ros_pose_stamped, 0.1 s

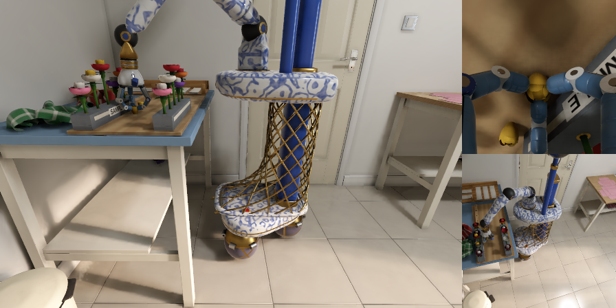R 535 247 829, 6 -3 -100, 100 0 6, 21, tips 0 -20 132, 15 9 132, -16 9 132. Base. Camera 166 1120 1015, -1 -92 -39, -100 0 1
pose: {position: {x: 0.5352, y: 0.2474, z: 0.8290}, orientation: {x: 0.707, y: 0.706, z: 0.012, w: 0.033}}
gripper: {position: 0.0209}
thumb: {thumb_x: 0.0000, thumb_y: -0.0198, thumb_z: 0.1320}
index: {index_x: 0.0152, index_y: 0.0088, index_z: 0.1319}
middle: {middle_x: -0.0156, middle_y: 0.0089, middle_z: 0.1316}
base: {forward: 0.0000, left: 0.0000, turn_left: 0.000}

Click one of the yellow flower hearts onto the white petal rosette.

pose: {position: {x: 0.5353, y: 0.2475, z: 0.8307}, orientation: {x: 0.707, y: 0.706, z: 0.012, w: 0.033}}
gripper: {position: 0.0059}
thumb: {thumb_x: 0.0000, thumb_y: -0.0164, thumb_z: 0.1308}
index: {index_x: 0.0122, index_y: 0.0068, index_z: 0.1299}
middle: {middle_x: -0.0111, middle_y: 0.0062, middle_z: 0.1295}
